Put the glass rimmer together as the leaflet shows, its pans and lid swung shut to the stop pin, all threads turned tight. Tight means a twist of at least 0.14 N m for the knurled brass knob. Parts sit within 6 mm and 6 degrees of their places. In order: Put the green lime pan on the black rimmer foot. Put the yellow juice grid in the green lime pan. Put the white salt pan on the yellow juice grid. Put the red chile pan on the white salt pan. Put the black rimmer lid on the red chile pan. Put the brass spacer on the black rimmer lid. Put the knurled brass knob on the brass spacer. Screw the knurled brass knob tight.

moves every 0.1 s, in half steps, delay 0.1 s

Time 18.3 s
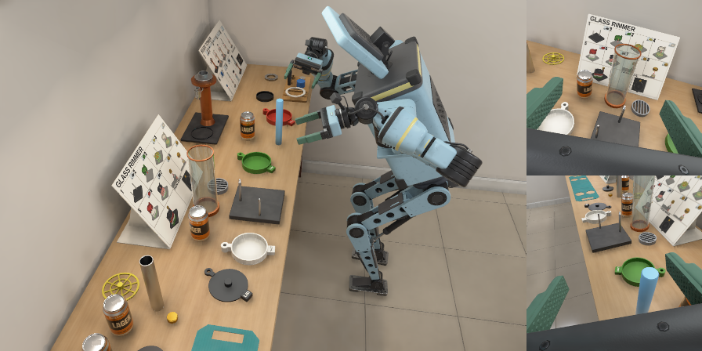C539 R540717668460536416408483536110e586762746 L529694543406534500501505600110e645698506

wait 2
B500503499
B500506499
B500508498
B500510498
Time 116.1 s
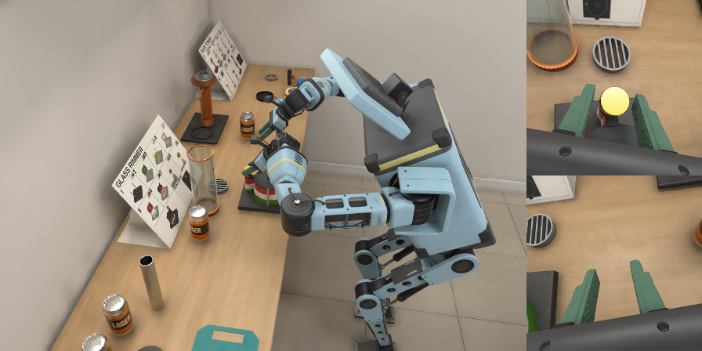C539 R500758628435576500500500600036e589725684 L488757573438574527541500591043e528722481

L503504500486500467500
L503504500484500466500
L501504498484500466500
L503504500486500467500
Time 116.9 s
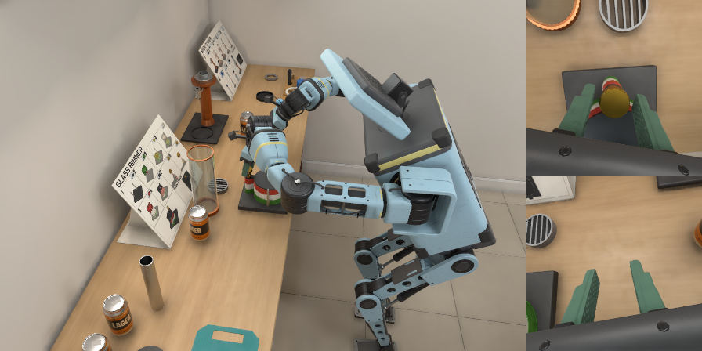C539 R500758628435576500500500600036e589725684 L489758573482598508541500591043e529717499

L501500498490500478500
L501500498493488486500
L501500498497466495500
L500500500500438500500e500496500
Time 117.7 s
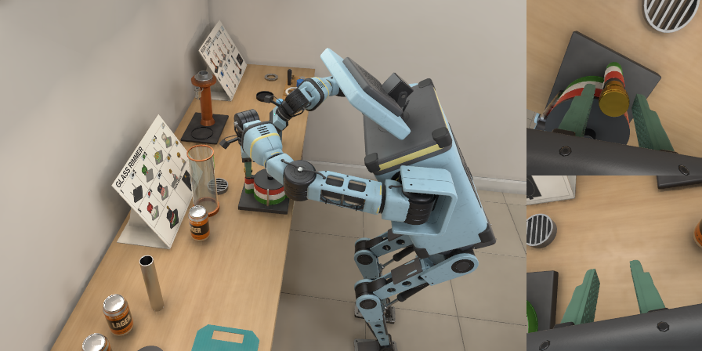C539 R500758628435576500500500600036e589725684 L489758573500600500479500598043e531715509

L498502499500392500500
L500500500500392500500
R500500500 L502500501501392498500e500500500
L500500500500392497500
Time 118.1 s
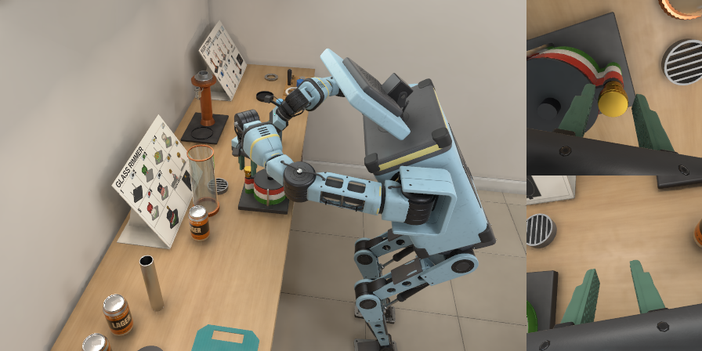C539 R500758628435576500500500600036e589725684 L489758573500600500415500552043e531716509

L498500499498392499500
L500502500500392500500
L500500500501392498500
L500500500501390498500e500498497
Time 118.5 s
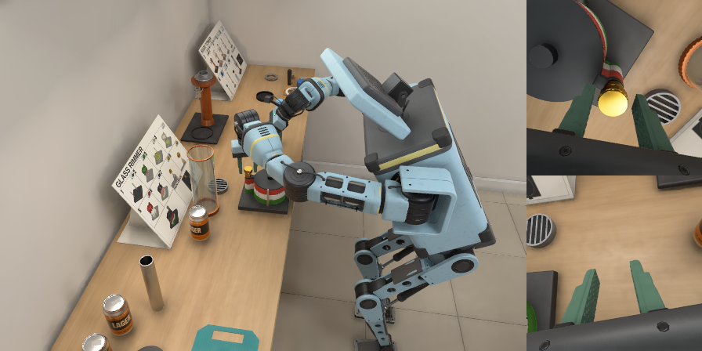C539 R500758628435576500500500600036e589725684 L489758573500600500403500475043e531717509

L500500500501392498500
L500498500500392500500
L500500500500392500500
L500500500501392498500
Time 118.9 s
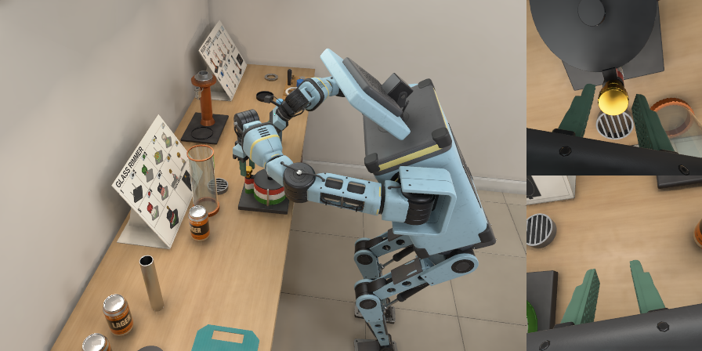C539 R500758628435576500500500600036e589725684 L489758572500600500452500412043e531717509

L500500500501392498500
L500500500501392498500e500502500
L500500500501392498500
L500500500500392500500
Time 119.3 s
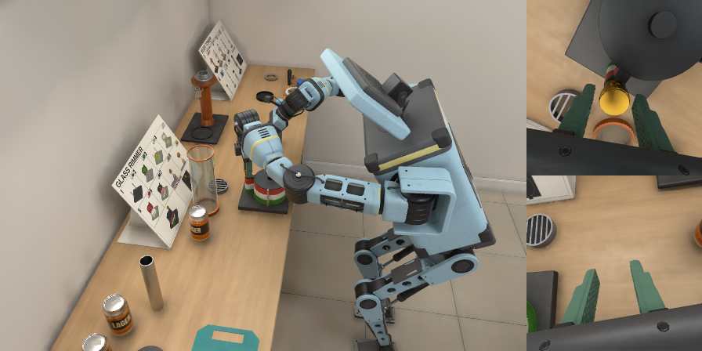C539 R500758628435576500500500600036e589725684 L489758573500600500530500405043e531719510

L502502501498392499500
L500500500501392498500
L500500500501392498500e500504500
L498500499501404498500
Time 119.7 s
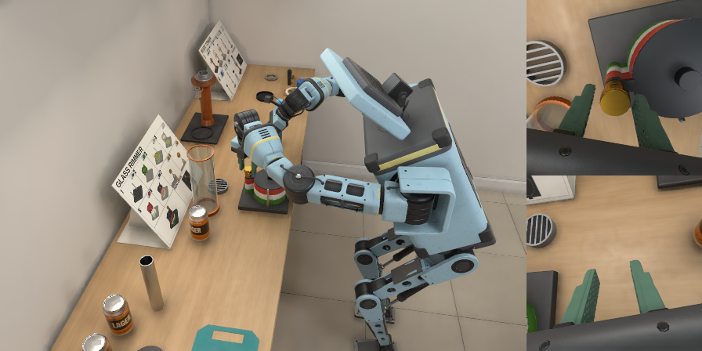C539 R500758628435576500500500600036e589725684 L489758573500600500590500456043e532721511

L500500500500426500500
L500500500500452500500
L500498500500478500500
hold
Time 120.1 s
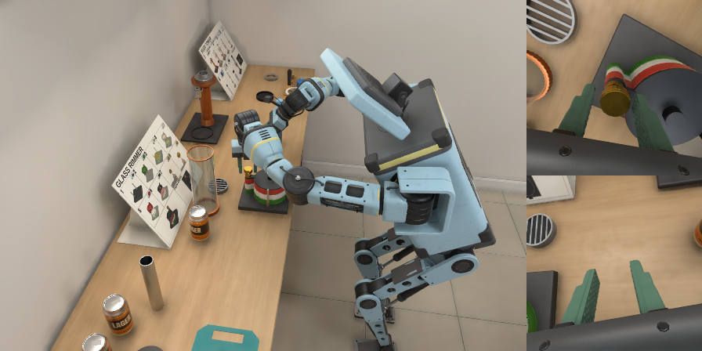C539 R500758628435576500500500600036e589725684 L489758573500600500599500512043e532722511

hold
L503502500
L504502498500500500460
L501500498500500500460
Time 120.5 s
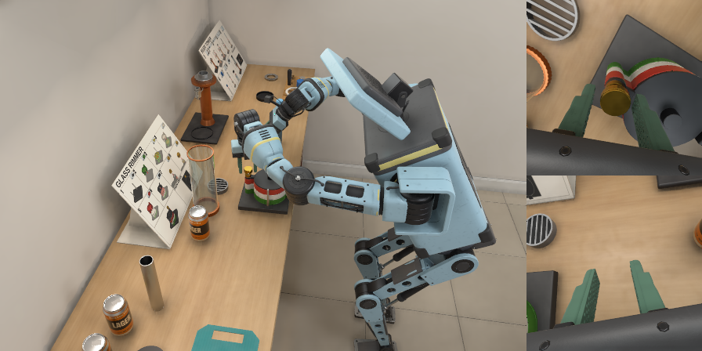C539 R500758628435576500500500600036e589725684 L490758573500600500599500514043e532722511

L500500500500500500465
hold
hold
hold
L500500500500524500500
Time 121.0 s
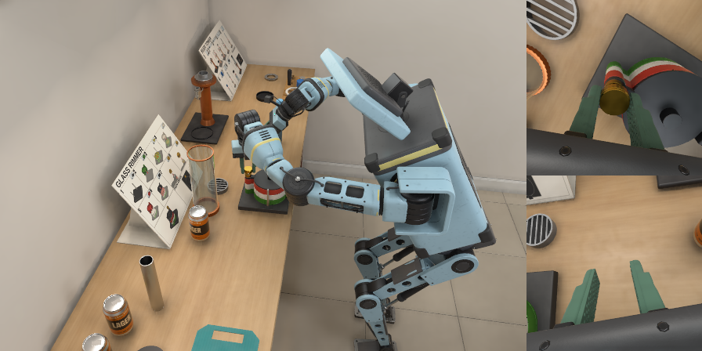C539 R500758628435576500500500600036e589725684 L490758572500600500599500514030e532722510

L500500500500550500500
L500500500500576500500e498490496
L502500501499596502500
L503500500499604502500
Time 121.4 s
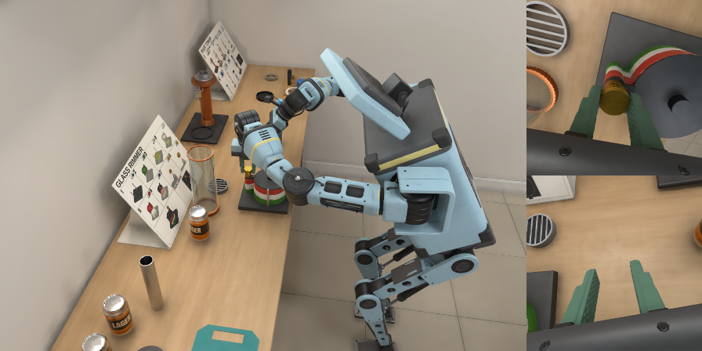C539 R500758628435576500500500600036e589725684 L490758572500600500598500480030e531721510

L503500500500606500500
L503500500500608500500
L503500500500608500500e498488496
L503500500499610502500
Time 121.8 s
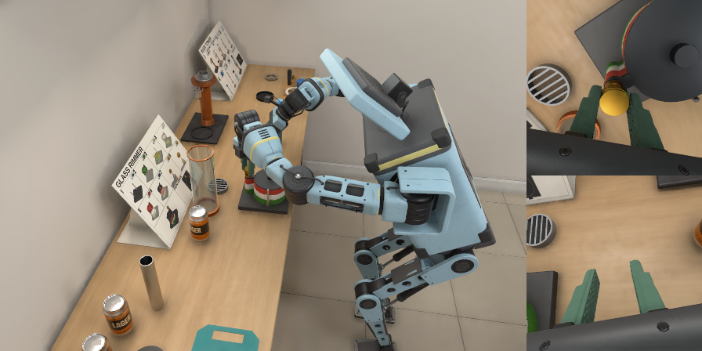C539 R500758628435576500500500600036e589725684 L489758572500600500555500417030e531720510

L501500498499608502500
L501500498500608500500
L501500498500608500500
L501500498499608502500
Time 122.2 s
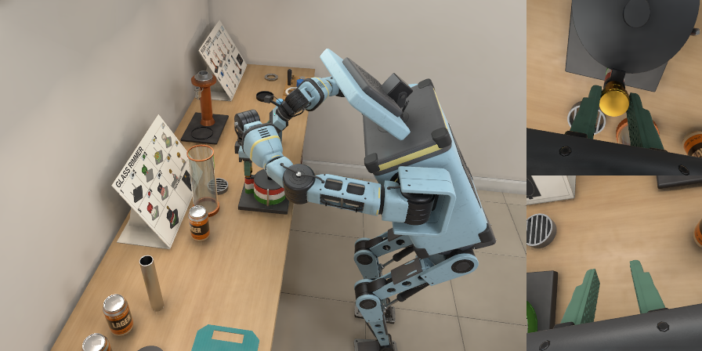C539 R500758628435576500500500600036e589725684 L490758573500600500478500403029e531718509

L501500498499608502500e500488494
L501500498499608502500
L503500497499608502500
L501500498499608502500
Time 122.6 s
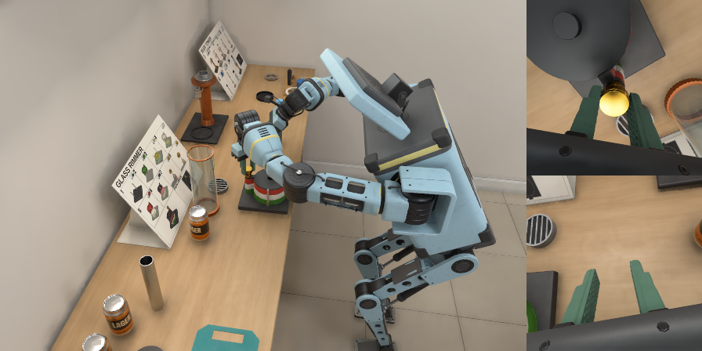C539 R500758628435576500500500600036e589725684 L490758573500600500414500449029e531717509

L501500498499608502500
L501500498499606502500
L501500498500606503500e498492493
L501500498500608503500
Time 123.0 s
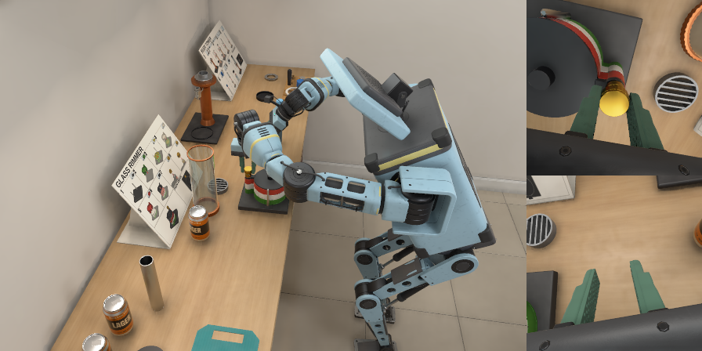C539 R500758628435576500500500600036e589725684 L490758573501600500403501526029e531717509

L501500498500608503500
L501500498500608503500
L503500497500608503500
L503500497500608503500e496492492
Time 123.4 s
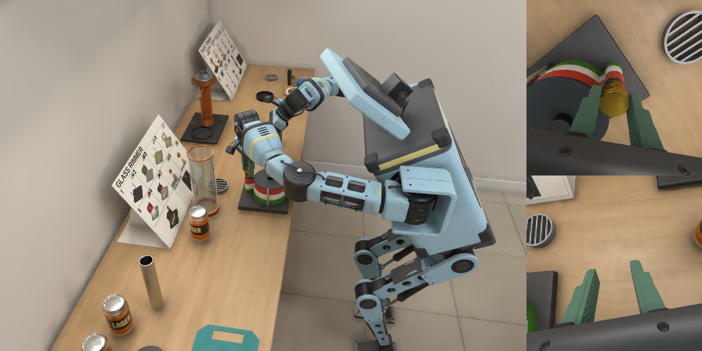C539 R500758628435576500500500600036e589725684 L490758573500600500452500588029e531716509

L503500497500608500500
L503500497500608500500
L503500497499604502500
L503500497499586502500
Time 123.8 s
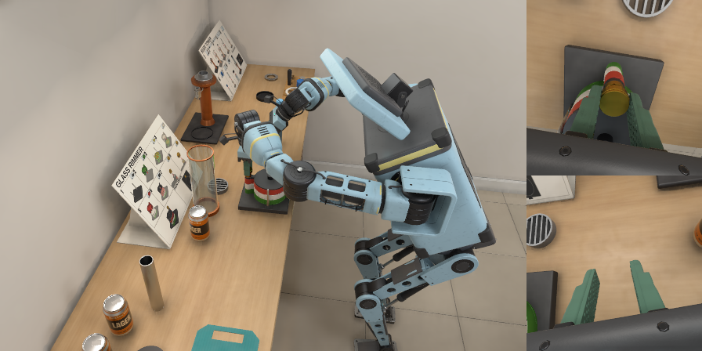C539 R500758628435576500500500600036e589725684 L490758573500600500530500595029e531715508

L503500497500562500500
L503500497498534499500
hold
hold
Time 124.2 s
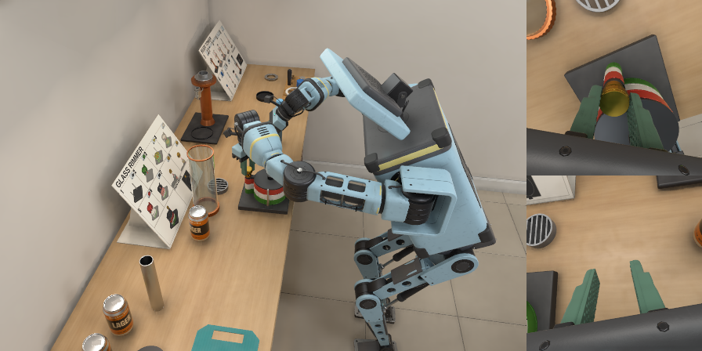C539 R500758628435576500500500600036e589725684 L490758573500600500570500571029e531715508

hold
L503498497500498500514
hold
hold
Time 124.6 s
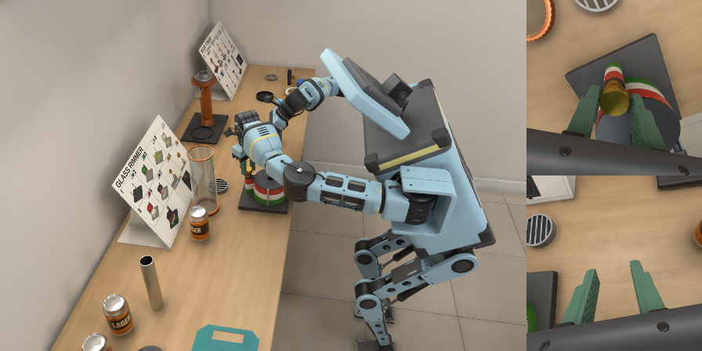C539 R500758628435576500500500600036e589725684 L490758572500600501571500571040e531715508

hold
L499502502498488499500
L500500500500468500500
L500500500500440500500e499496502
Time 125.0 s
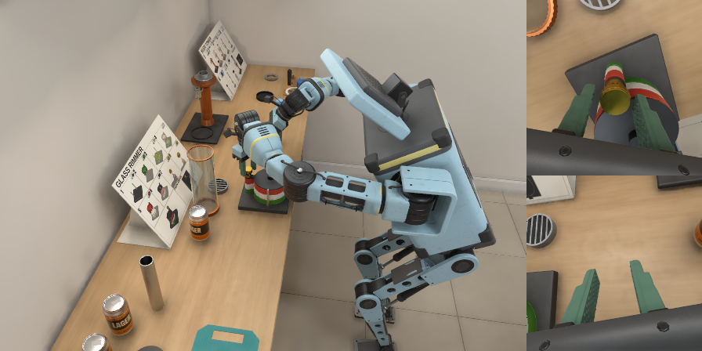C539 R500758628435576500500500600036e589725684 L490758572500600500566500575043e531715508

L500500500500412500500
L500500500500398500500
L500500500501394498500
L500500500501392498500e500500500
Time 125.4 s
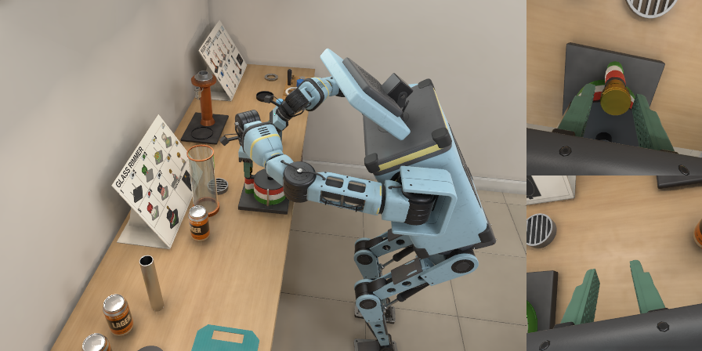C539 R500758628435576500500500600036e589725684 L490758572500600500506500600043e531715508

L500500500500392497500
L500500500500392500500
L500502500500392500500
L500500500501392498500e499498502
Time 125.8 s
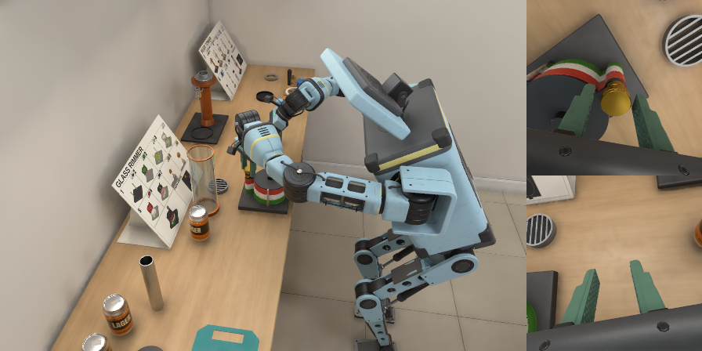C539 R500758628435576500500500600036e589725684 L490758572499600500432499574043e531716508

L500500500500394497500
L500500500500392497500
L500500500501392498500
L498500499500392500500
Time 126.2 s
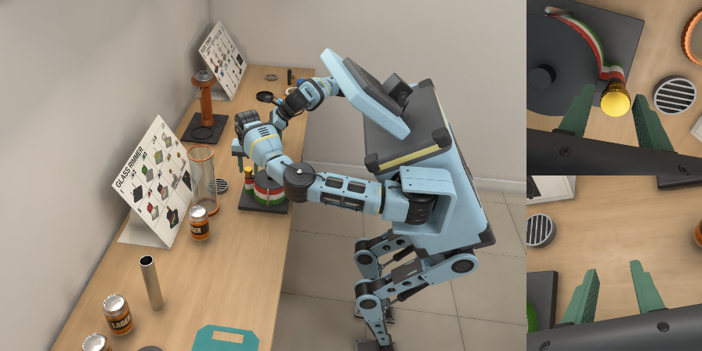C539 R500758628435576500500500600036e589725684 L490758572500600500400500502043e531716508

L500500500500394500500e500500500
L502500501501392498500
L500498500501392498500
L498500499500392497500
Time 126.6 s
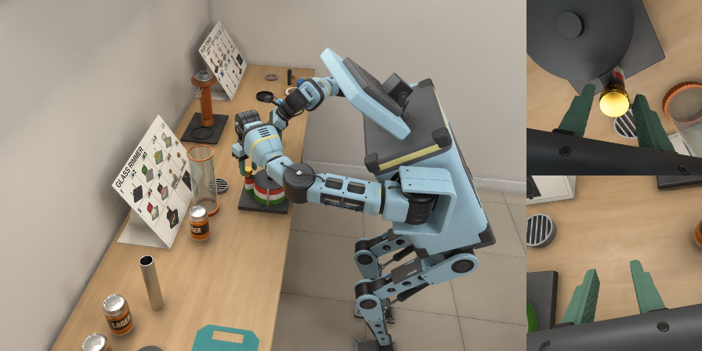C539 R500758628435576500500500600036e589725684 L490758572500600500429500429043e531717508

L500500500498392499500
L500502500500392500500e500500497
L500500500501392498500
L498500499501392498500
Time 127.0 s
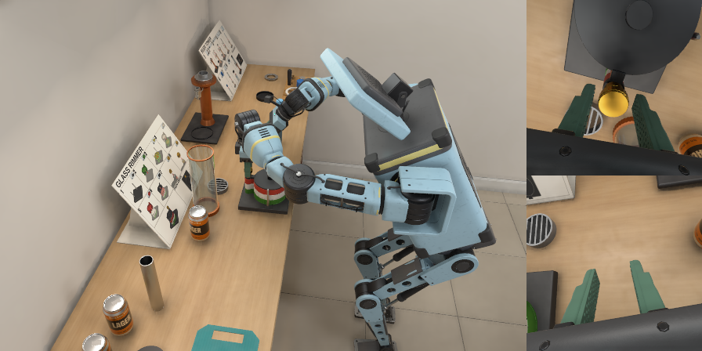C539 R500758628435576500500500600036e589725684 L490758572500600500502500400043e531718509

L500502500500394500500
L502500501500394500500
L502498501501392498500
L500500500501392498500e500504500
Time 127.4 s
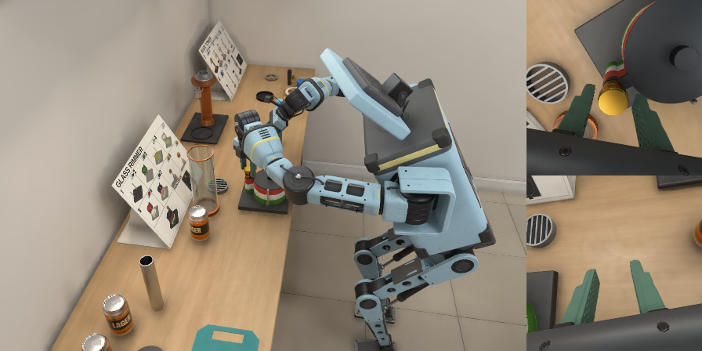C539 R500758628435576500500500600036e589725684 L490758572500600500573500432043e531720509

L500502500500392500500
L500500500500404500500
L502500501501426498500
L500500500500454500500
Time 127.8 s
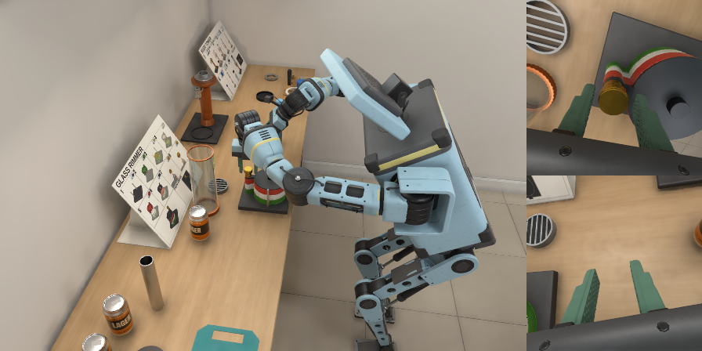C539 R500758628435576500500500600036e589725684 L490758572500600500600500499043e531721510

L500500500500480500500
hold
hold
L498500499500500500460
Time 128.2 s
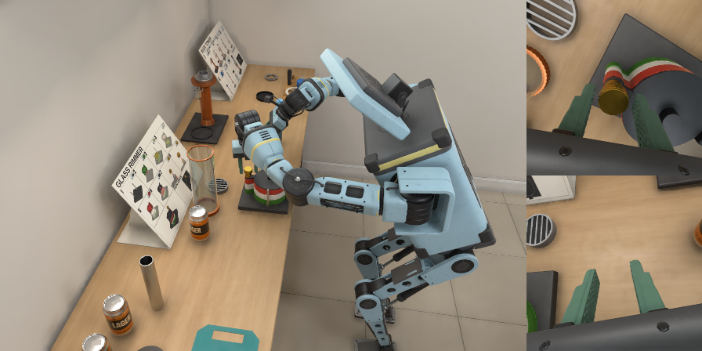C539 R500758628435576500500500600036e589725684 L490758572500600500599500514043e531722510

L498500499500500500460
L500500500500500500460
hold
L500500500500514500500
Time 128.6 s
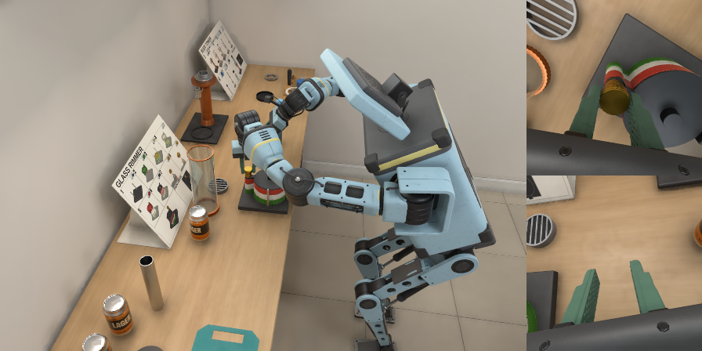C539 R500758628435576500500500600036e589725684 L490758572500600500599500514030e531722510

L500500500500534500500
L500500500500560500500e500490494
L502500501499586502500
L503500500499602502500
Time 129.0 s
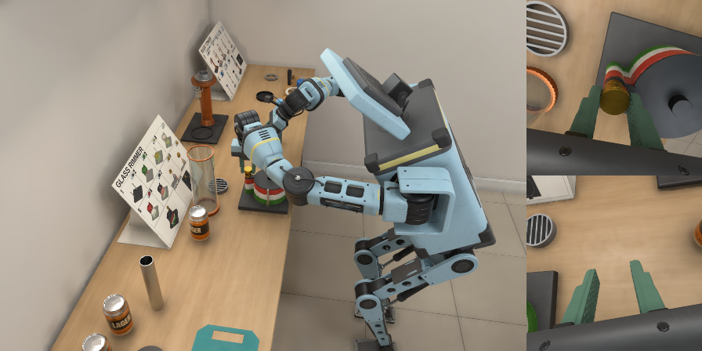C539 R500758628435576500500500600036e589725684 L490758572500600500598500481030e531721510

L502500501500608500500
L504500501500610500500
L504500501500608500500e500490494
L504500501499608502500
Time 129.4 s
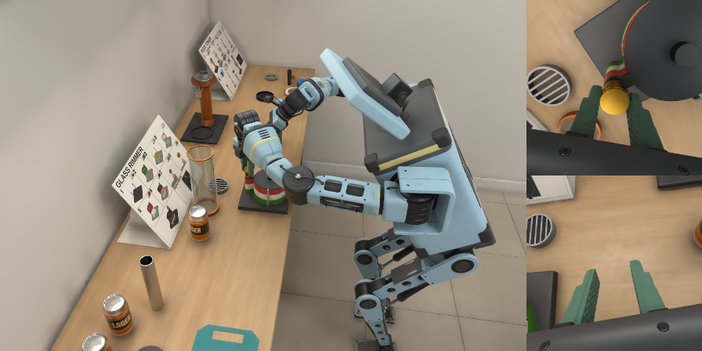C539 R500758628435576500500500600036e589725684 L489758572500600500554500416029e531720510

L506500500499608502500
L506500500500610500500
L505500497500608500500
L505500497500608500500e497490495
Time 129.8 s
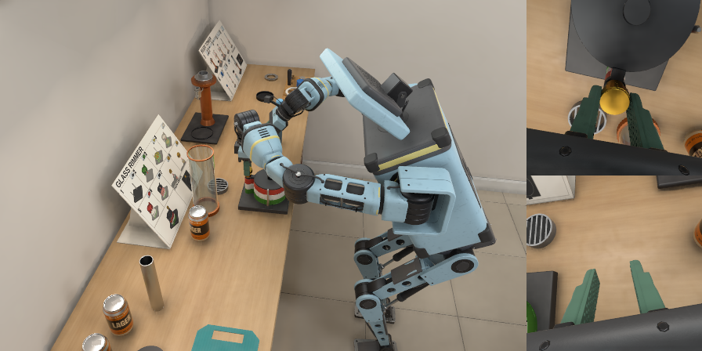C539 R500758629435576500500500600036e589725684 L489758573500600500477500403029e531718509

L505500497498608499500
L505500497497608500500
L504500495497608500500
L504500495497608500500
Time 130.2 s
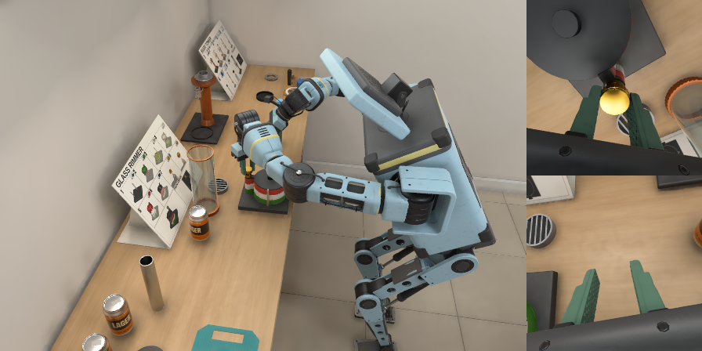C539 R500758629435576500500500600036e589725684 L489759573500600501414500449029e531717509

L502500494499608502500
L502500494499608502500e498492493
L502500494497608503500
L501500496497608503500
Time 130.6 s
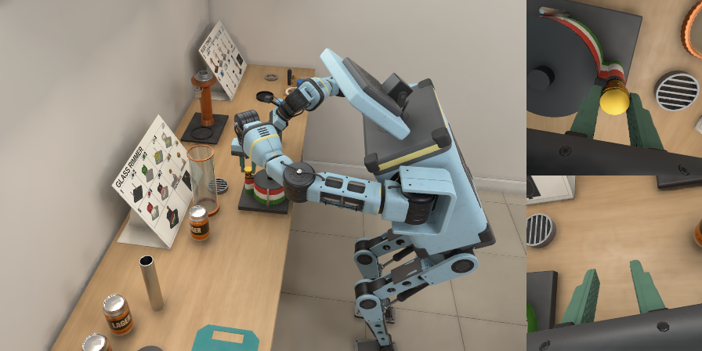C539 R500758628435576500500500600036e589725684 L490759573500600501404500527029e531716509

L500500494499608502500
L500500494499608502500
L498500496500606503500e498492493
L498498496500606503500
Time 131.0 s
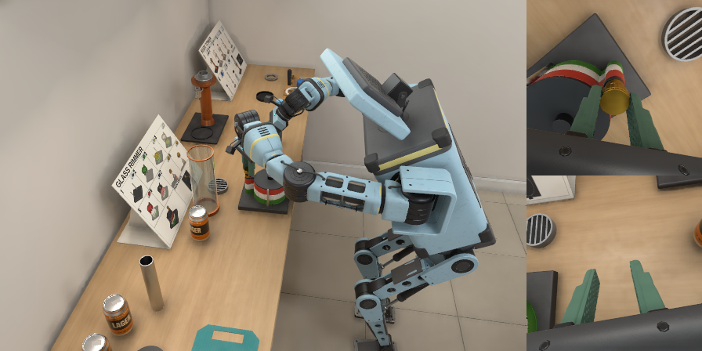C539 R500758628435576500500500600036e589725684 L490759573501600500453500588029e531716509

L498500496500608503500
L497500497500608503500
L498500499500608503500
L498500499500596503500e498494496
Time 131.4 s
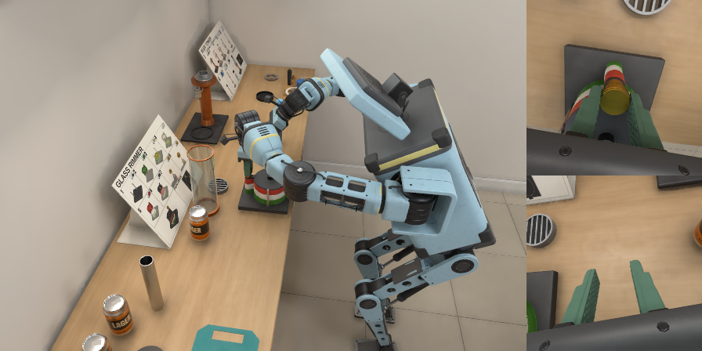C539 R500758628435576500500500600036e589725684 L490759572500600500531500595029e531715508

L498498499502574501500
L498498499500548500500
hold
hold
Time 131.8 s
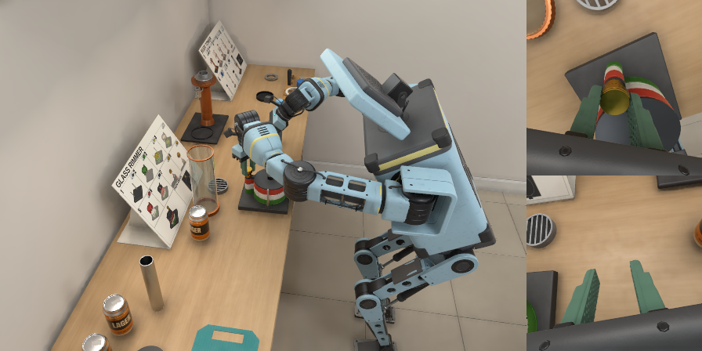C539 R500758628435576500500500600036e589725684 L490759572500600500572500570029e531714508

L500498500500500500500
hold
L500498500500500500514
hold
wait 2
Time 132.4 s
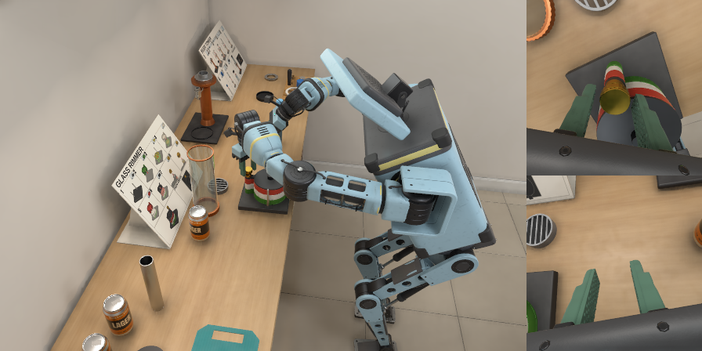C539 R500758628435576500500500600036e589725684 L490758572500600500572500570043e531714508

L500502500500488500500
L500502500500468500500
L500500500500440500500
L500500500500414500500
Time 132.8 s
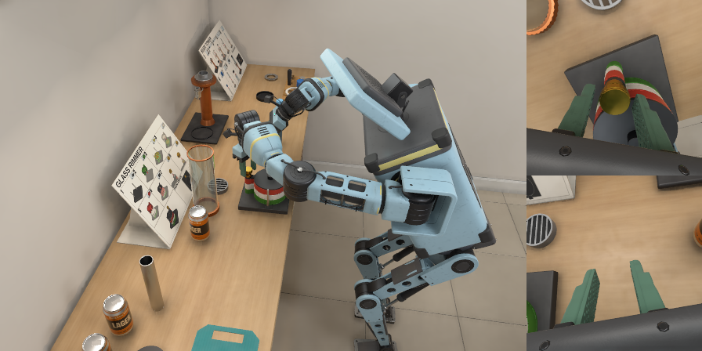C539 R500758628435576500500500600036e589725684 L490759572500600500564500577043e531715508

L502500501500398500500e500498500
L500500500501392498500
L499498502501392498500
L500500500501392498500
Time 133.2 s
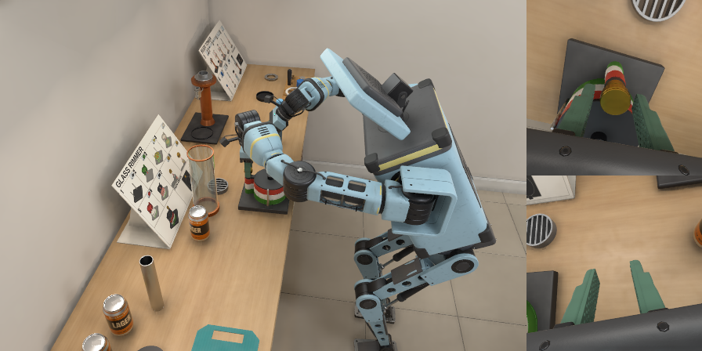C539 R500758628435576500500500600036e589725684 L490758572500600500498500600043e531715508

L500500500500392500500e500502500
L498502499498392499500
L500500500500394497500
L502500501501394498500e499500502
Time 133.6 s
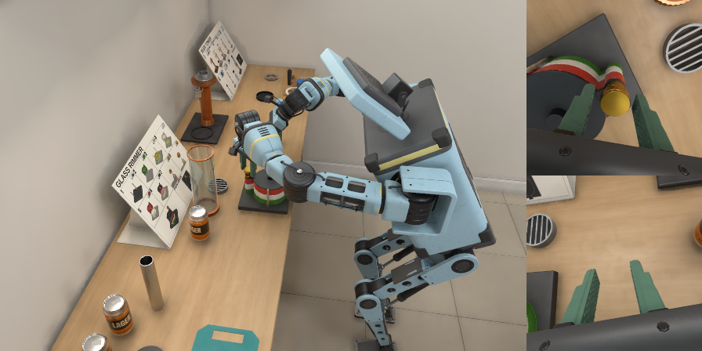C539 R500758628435576500500500600036e589725684 L490758572500600500426500567043e531716508

L500500500500392500500
L500500497500392500500
L500500500501392498500
L500500500501392498500
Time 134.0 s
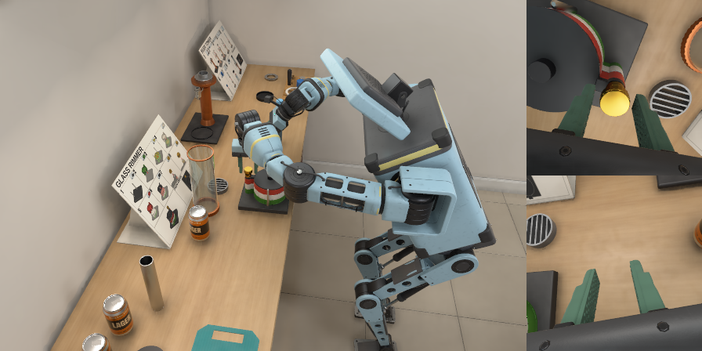C539 R500758628435576500500500600036e589725684 L490758572500600500400500494043e531717508

L500500500501392498500e499498502
L500500500500392497500
L500500500498392499500
L500500500500392500500
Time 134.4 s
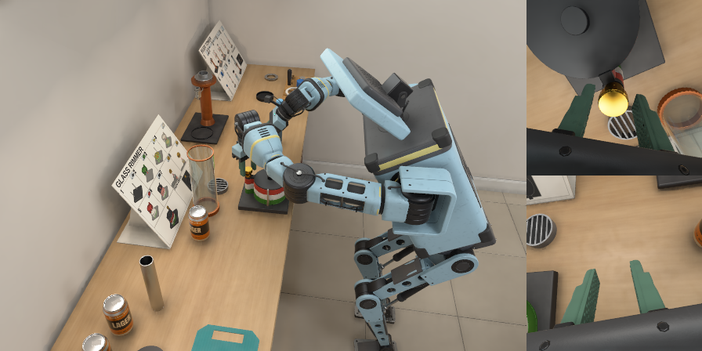C539 R500758628435576500500500600036e589725684 L490758572500600500436500424043e531717509

L500500500500392500500
L500500500501392498500e500502500
L500502500501394498500
L498500499501392498500
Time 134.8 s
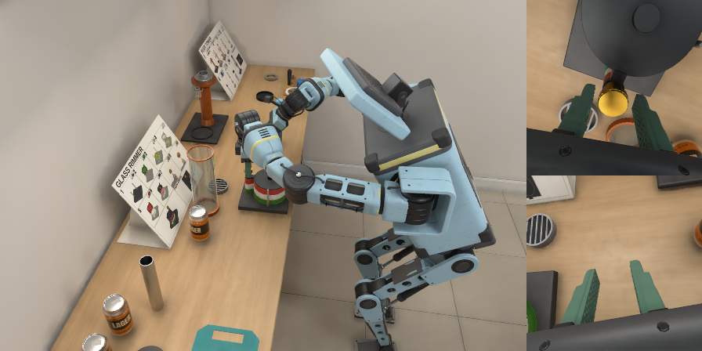C539 R500758628435576500500500600036e589725684 L490759572500600500511500401043e531719509

L500500500501392498500
L500500500500392500500
L502500501500392500500e500502500
L502500501500392500500
